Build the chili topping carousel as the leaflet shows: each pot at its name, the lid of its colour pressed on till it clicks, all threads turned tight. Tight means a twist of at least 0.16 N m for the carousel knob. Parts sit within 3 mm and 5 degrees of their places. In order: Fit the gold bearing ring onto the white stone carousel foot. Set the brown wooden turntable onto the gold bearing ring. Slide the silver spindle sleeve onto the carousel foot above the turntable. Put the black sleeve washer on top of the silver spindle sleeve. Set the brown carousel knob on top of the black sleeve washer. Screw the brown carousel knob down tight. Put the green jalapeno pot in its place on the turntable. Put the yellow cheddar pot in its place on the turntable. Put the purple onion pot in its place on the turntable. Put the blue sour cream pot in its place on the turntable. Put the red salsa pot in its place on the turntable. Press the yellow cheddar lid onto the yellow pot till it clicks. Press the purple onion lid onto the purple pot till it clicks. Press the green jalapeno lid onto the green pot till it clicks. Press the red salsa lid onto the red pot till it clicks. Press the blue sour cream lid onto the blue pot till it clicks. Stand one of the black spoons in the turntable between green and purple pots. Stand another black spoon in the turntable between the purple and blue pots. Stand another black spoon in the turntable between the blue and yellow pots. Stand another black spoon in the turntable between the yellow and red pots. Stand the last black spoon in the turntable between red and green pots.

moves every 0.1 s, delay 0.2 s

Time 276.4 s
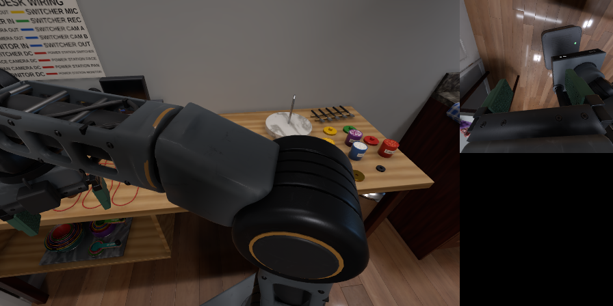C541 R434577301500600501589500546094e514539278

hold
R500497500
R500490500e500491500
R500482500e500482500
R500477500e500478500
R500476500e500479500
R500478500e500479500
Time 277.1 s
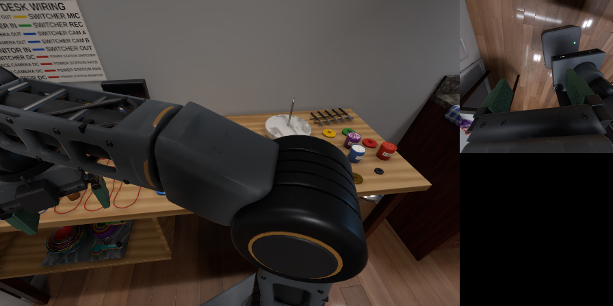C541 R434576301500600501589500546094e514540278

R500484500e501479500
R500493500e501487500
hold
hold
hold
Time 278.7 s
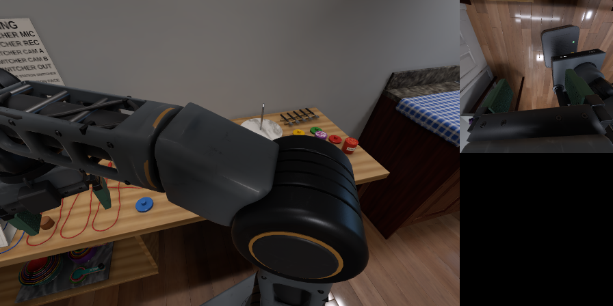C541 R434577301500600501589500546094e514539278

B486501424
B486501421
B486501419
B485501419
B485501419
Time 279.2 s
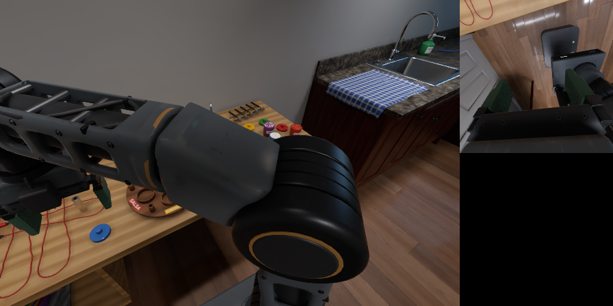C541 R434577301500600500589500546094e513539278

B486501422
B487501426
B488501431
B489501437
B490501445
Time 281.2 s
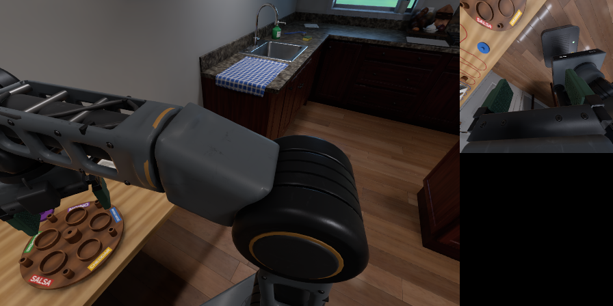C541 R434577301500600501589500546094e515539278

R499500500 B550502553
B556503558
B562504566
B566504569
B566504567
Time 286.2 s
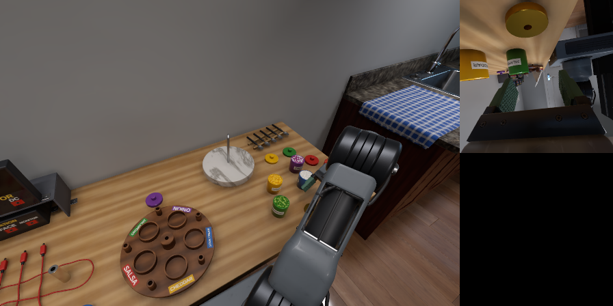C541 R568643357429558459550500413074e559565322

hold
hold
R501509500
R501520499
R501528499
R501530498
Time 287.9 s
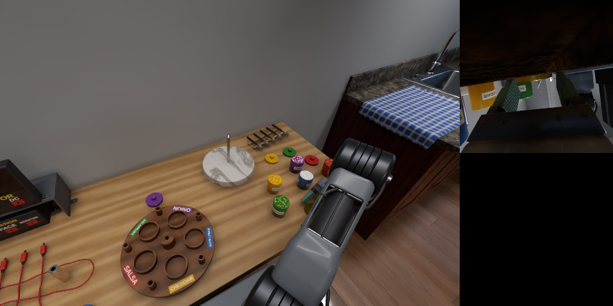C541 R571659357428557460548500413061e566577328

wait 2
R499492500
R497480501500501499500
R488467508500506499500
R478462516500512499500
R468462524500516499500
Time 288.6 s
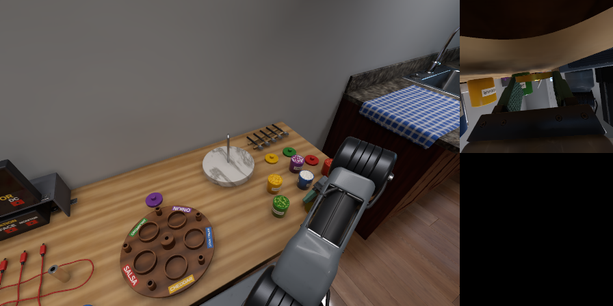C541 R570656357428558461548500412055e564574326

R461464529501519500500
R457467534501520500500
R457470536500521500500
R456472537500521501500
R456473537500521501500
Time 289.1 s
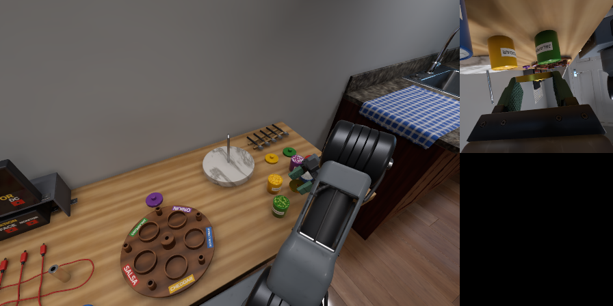C541 R552637371421559484520500402055e553560321

R456474537500520501500
R456474538500521501500
R457474538500521501500
R457473536500521500500
R459475535501520500500
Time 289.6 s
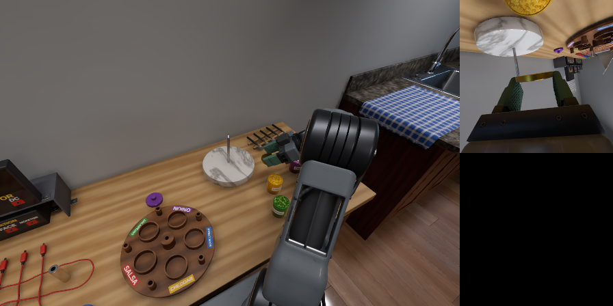C541 R528623390420558514483500401055e540552316

R463477532501518501500
R472482525501514501500
R482488516500509500500
R491493508500505500500
hold
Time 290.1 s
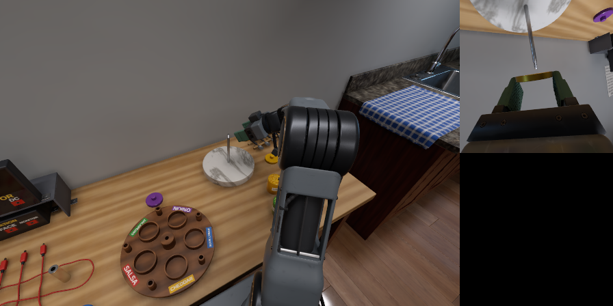C541 R508611407428557539452500412055e530548312

hold
hold
R491502505
R482503509
R476504511
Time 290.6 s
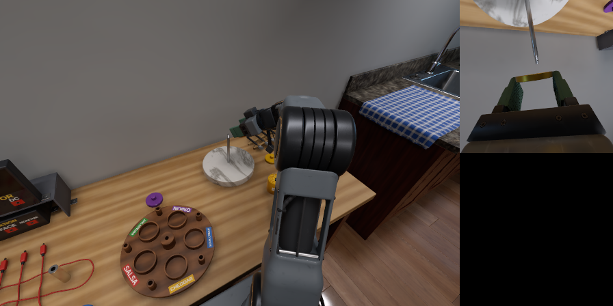C541 R505609409430557542448500415055e529547312

R477505511
R484510508
R493515504
R498517500
R500517499
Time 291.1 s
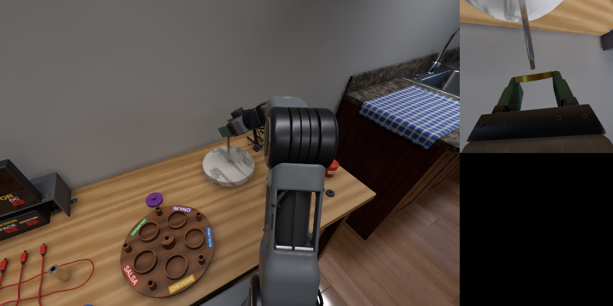C541 R495613415430558542448500414055e526550316

R500520499
R500524500
R499533500
R500540499
R500544499
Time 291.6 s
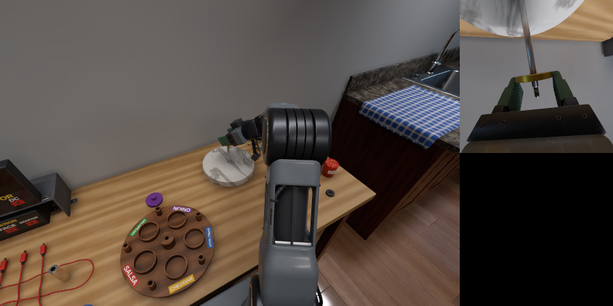C541 R494625415430557542448500414055e525553321

R500543499
R500536499
R500528499
R500520498
R500515499
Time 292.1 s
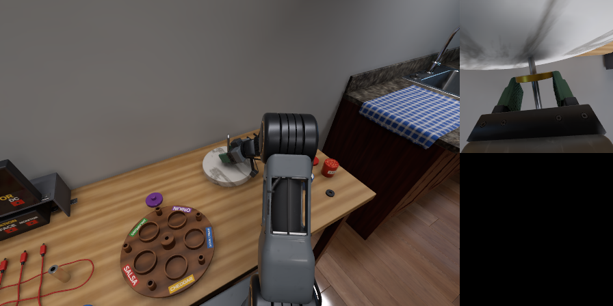C541 R494646415430557543448500415055e526561330

R500508499
hold
hold
R499503499499500500515
hold
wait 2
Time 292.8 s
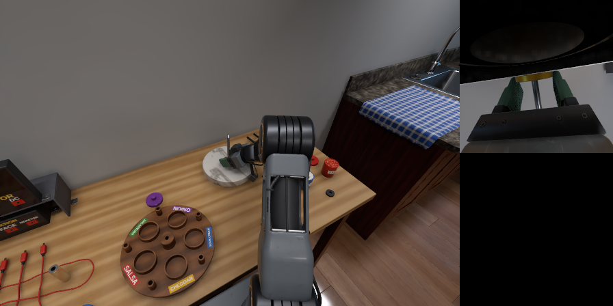C541 R494651415430556543448501414055e526564333

hold
hold
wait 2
R506494496
R511485492
R516475486499499500500
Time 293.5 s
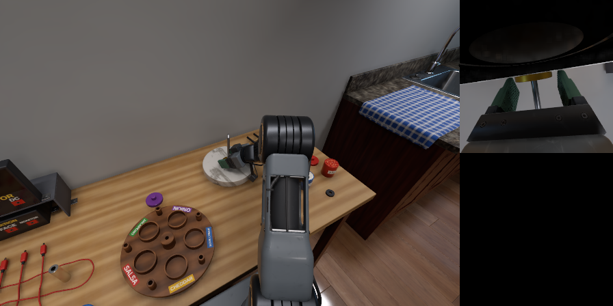C541 R494651415430556543448501414070e526564333

R517474479499497500500
R512480463500493500500
R503488449500488500484
R488491442500484500500
R476492442500481500500
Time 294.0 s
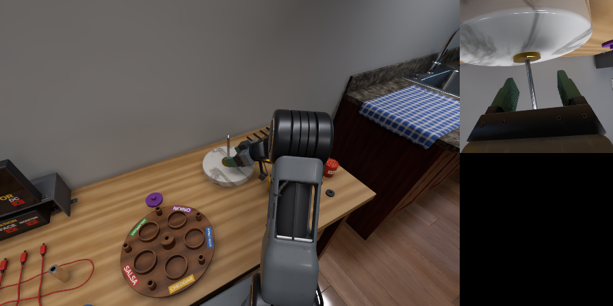C541 R502641404428557539452500412070e529555323

R465493446500480500500
R459493449499479500500
R457493450499479500500
R458494449500479501500
R460496447500479501500
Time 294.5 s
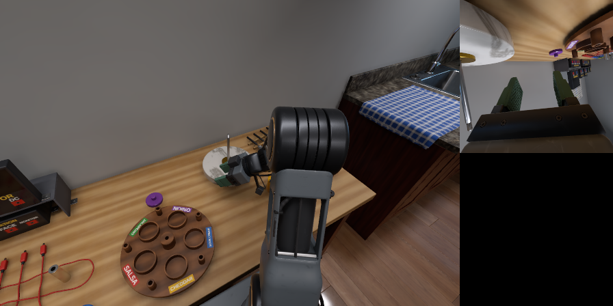C541 R488637375419557514484500401054e525547310

R461497447499479500500
R461498446499479500500
R462500448500480500500
R463503451500481500500
R465504455500482500500
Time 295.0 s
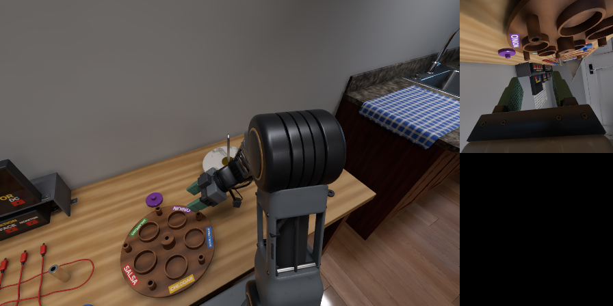C541 R467635346420557483521500402054e518543301

R473504466500486500500
R483503477500491501500
R492501488499495501500
R497500496
hold
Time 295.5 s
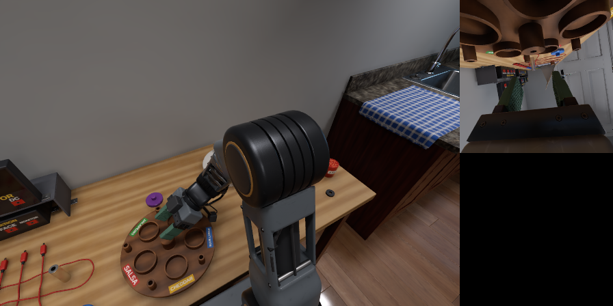C541 R451636326428558462547500412054e512542298

hold
R498507499
R497514499
R498519499
R499520499
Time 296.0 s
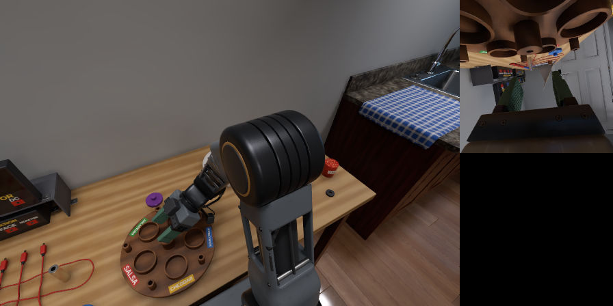C541 R450637325428557460548500412054e511543299

R499521499
R500519500
R500517500
R500514500
R500508500
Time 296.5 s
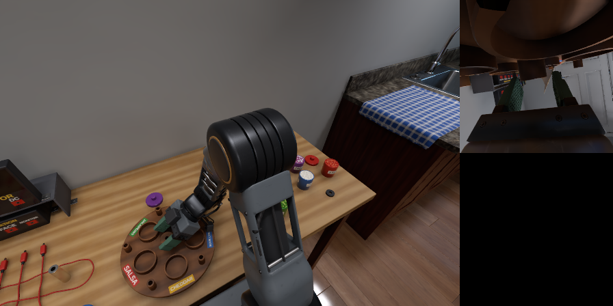C541 R450648324428557460548500412054e506547307

R501503500
hold
R500500500500500499476
hold
hold
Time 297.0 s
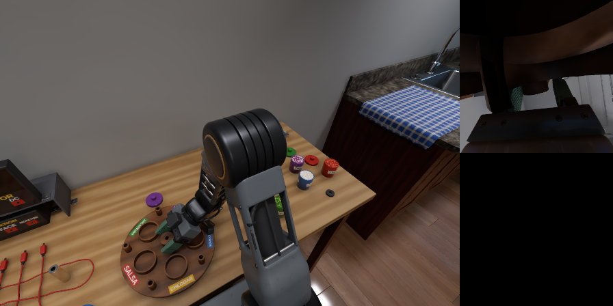C541 R450652324428557460548500412054e504549310

hold
hold
hold
hold
R500500500500500500500
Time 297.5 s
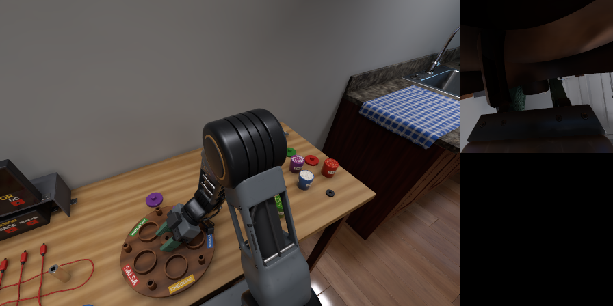C541 R450652324428558460548500412040e504549310

hold
hold
R500488500
R501476502499501500500
R505466511500504500500
R510461522500509500500
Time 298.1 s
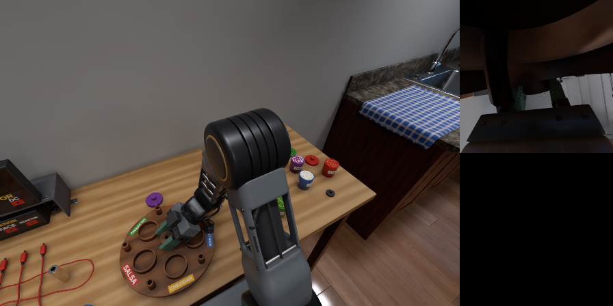C541 R450649324428558461548500412040e505548308

R515461533501514501500
R518464540501518500500
R519465544500519500500
R520465544500519500500
R520465544501520500500
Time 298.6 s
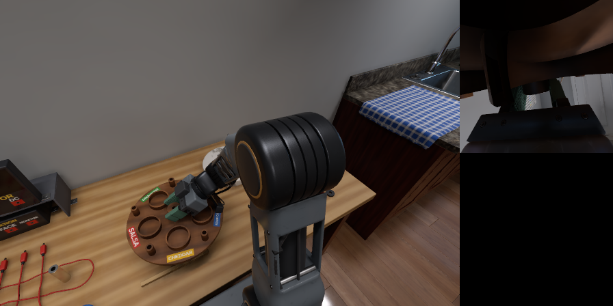C541 R457630340422558478526500404040e515541295

R520465544501520500500
R521465544500519500500
R522467545500519499500
R523469547501519500500
R525473549501519500500
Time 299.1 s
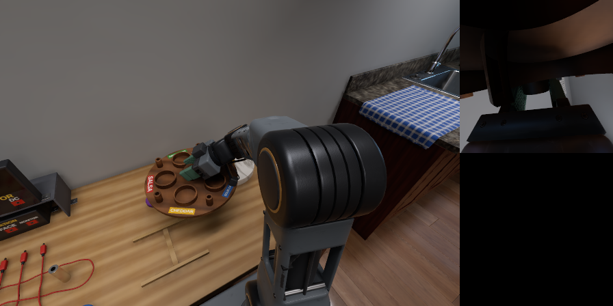C541 R468611363419559507491499400040e520539288

R526479550500520500500
R527485552500520500500
R527493553501519501500
R528500553501518501500
R527507552501518501500
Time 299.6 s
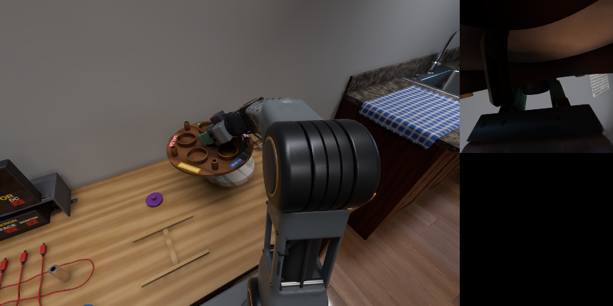C541 R481600389427559535456500410040e522540292

R525510549501517501500
R521509539501513500500
R515506526501509500500
R508502513501505500500
hold
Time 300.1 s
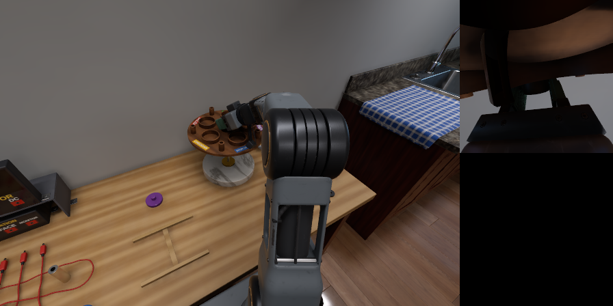C541 R493604413439558554433500425040e523545307

hold
hold
R500505499
R499511499500500499500
R499514499
R500513499
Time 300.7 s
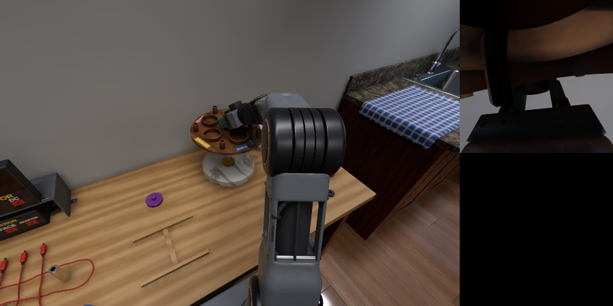C541 R495605416441557556431500427040e523546309

R501512499
R501514499
R500520499
R500527500
R500534500
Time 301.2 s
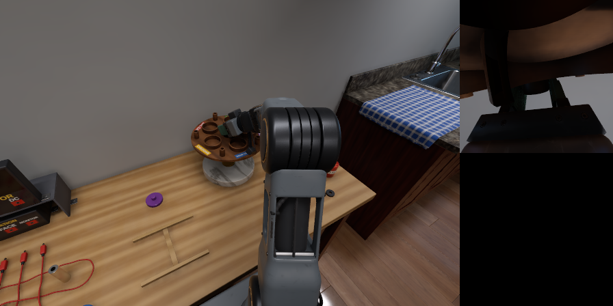C541 R494613416441558556431501427040e523547312

R500538499
R501539499
R501537499
R501529499
R501520499
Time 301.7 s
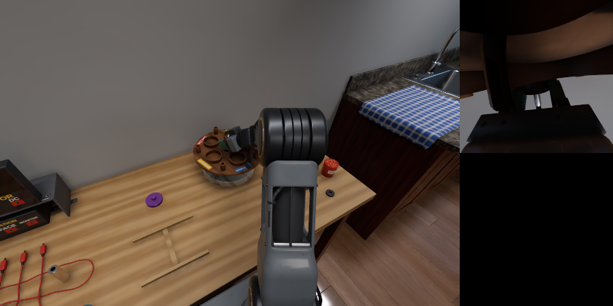C541 R494632416441557557431501427040e523553320

R500514499
R500511499
R500506499
hold
hold
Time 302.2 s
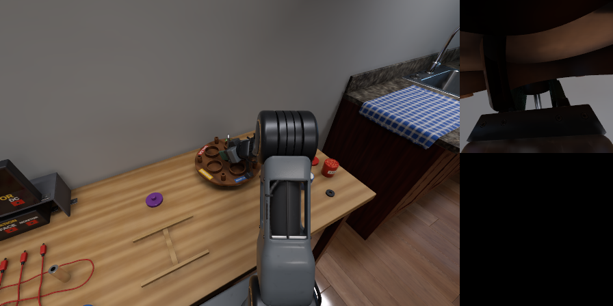C541 R495644416441558557431501427040e524557326

R500501499499500499514
hold
hold
R500501500500500500500
hold
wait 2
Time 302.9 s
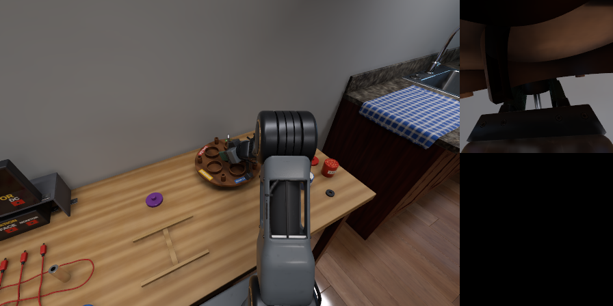C541 R494644416441558557431501428040e523557327

hold
hold
hold
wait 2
R505491495
R510483490
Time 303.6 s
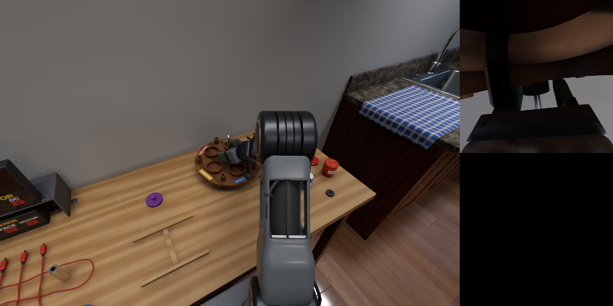C541 R495644416441558557431501428054e523557327

R514476482499500499500
R514475475498498498500
R510479461496495496500
R502485448493492493488
R489491442492490491500
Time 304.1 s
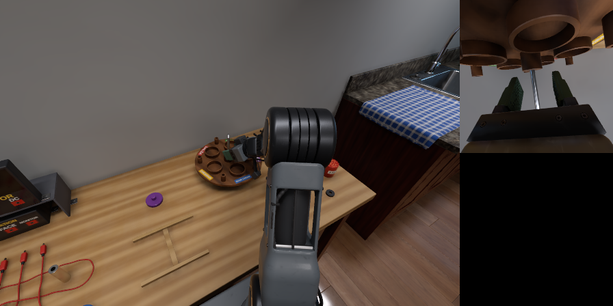C541 R501634406442560554432501426054e525551317

R477495443492488490500
R464498450493486490500
R455499456494485491500
R450500462495485492500
R447500465495486492500
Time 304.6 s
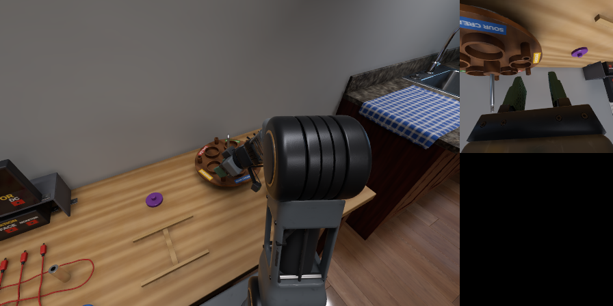C541 R490631378444576534449501414042e522541296

R445502467495486492500
R445502468496485492500
R446503468497485492500
R446503467498485491500
R447505465498485491500
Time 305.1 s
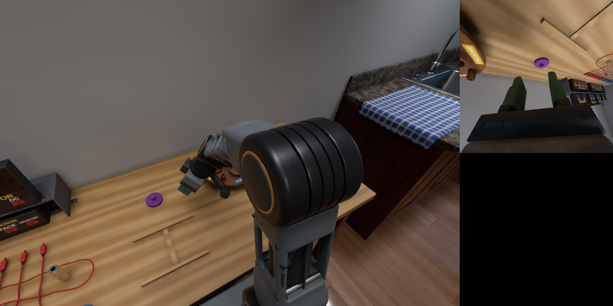C541 R462631360451586514473500404042e517540290

R449506463498485491500
R450505462499485490500
R451505461499485490500
R451506461500485490500
R451506463500485490500
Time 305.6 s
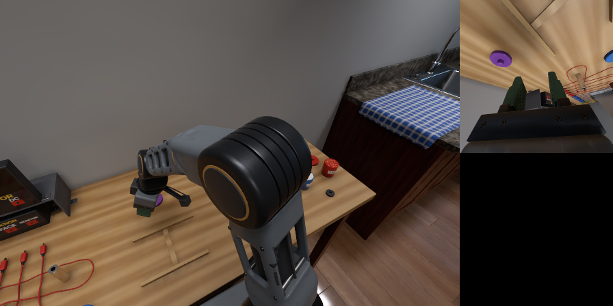C541 R435634340466594501500501400042e506542292

R450506464501485490500
R451506465501486491500
R450506465502486491500
R450506466502485491500
R452506468503486492500
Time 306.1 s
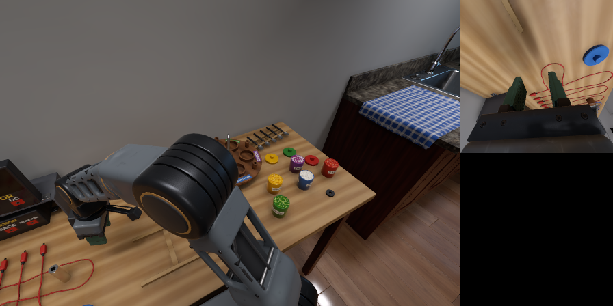C541 R409637321485599496526500404042e487549293

R458505471503488493500
R468504477502491495500
R478503485502494497500
R489502493501496499500
hold
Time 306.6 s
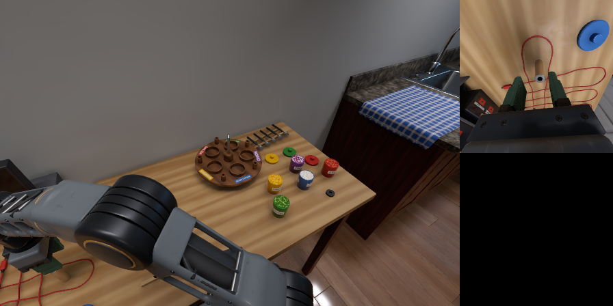C541 R387639306499600499546500411042e467564289

hold
hold
hold
R502507499
R503515497
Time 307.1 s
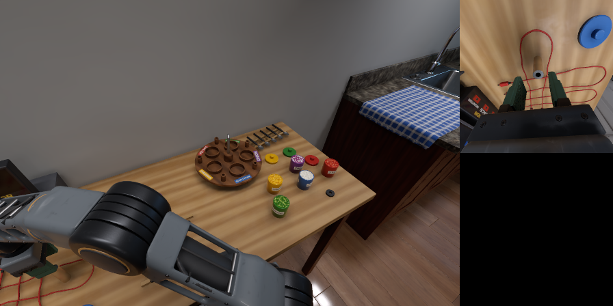C541 R385640305500600500549500413042e464566288

R503520497
R501521499
R501520500
R501517500
R500509500
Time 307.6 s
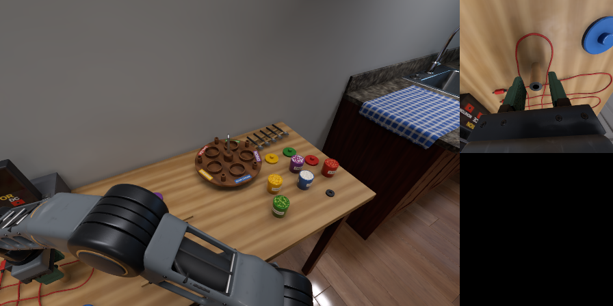C541 R386648304500600500549500413042e463567288

hold
R500500500
R501500500500500500470
hold
hold
hold
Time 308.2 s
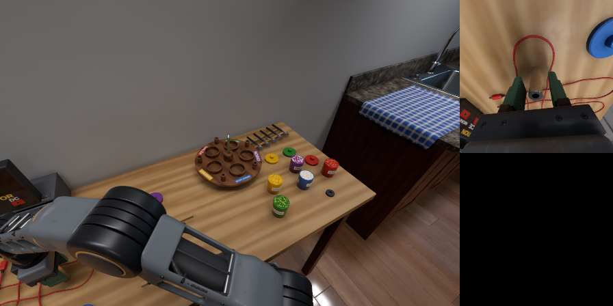C541 R386652304500600500549500413042e462569288

hold
hold
hold
hold
R500489500
R502478502
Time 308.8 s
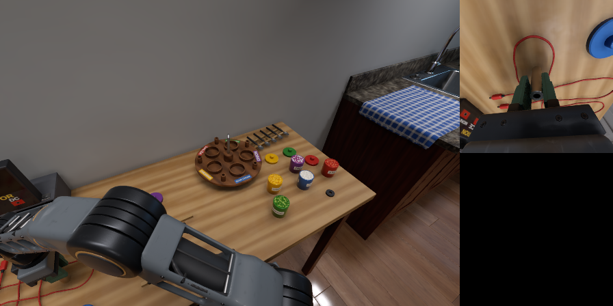C541 R386652304500600500549500413022e462569288

R512474512
R525477524
R536478535
R542480540
R544481543
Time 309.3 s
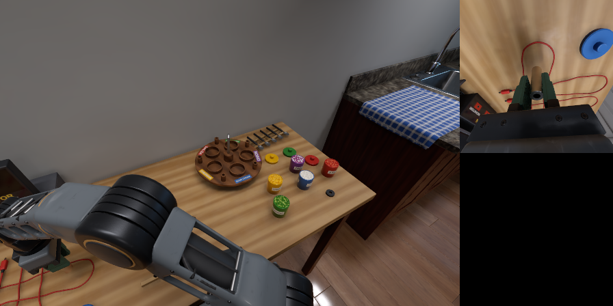C541 R391642309499600500549500413022e468563290

R545482543
R545481544
R545481544
R545481544
R545481543
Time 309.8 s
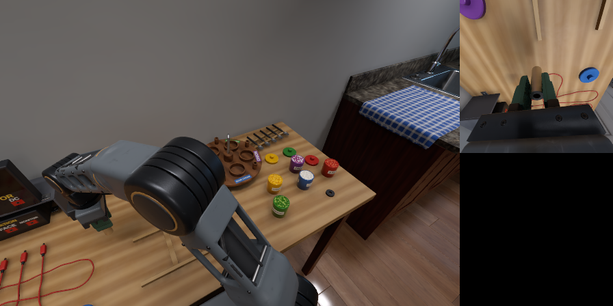C541 R415632332499600500549500413022e485551296

R545481543
R545481543
R545481544
R545481544
R545481544500500500500
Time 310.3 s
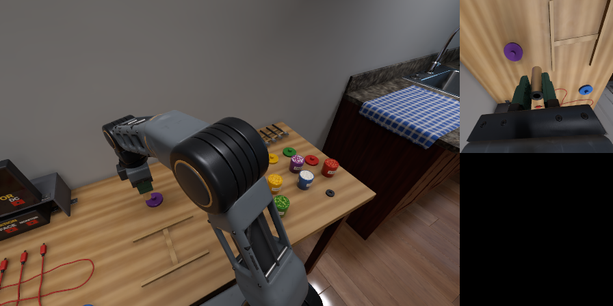C541 R439622355499600500549500413022e497547300

R545481544
R545482544
R545482544
R545482544
R545482545
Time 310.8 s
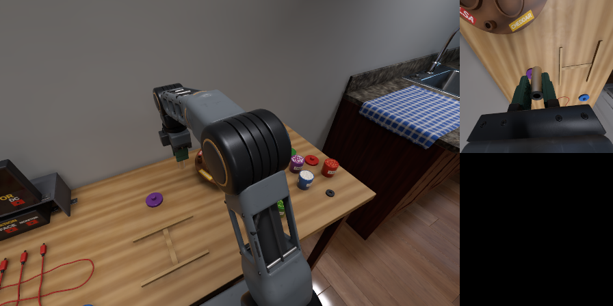C541 R463612378499600499548500413022e505547307

R545483545
R545484544
R543486542
R540488539
R531492530
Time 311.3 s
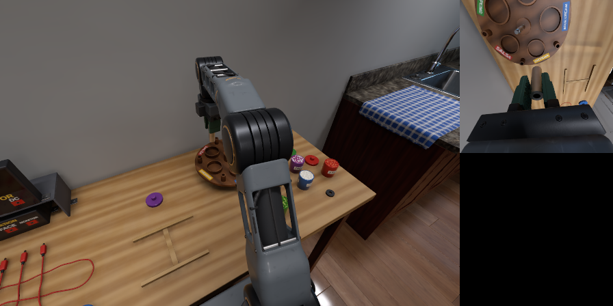C541 R487602402499600499548500413022e510554321

R521495520501500499500
R510497510
hold
R500500501
hold
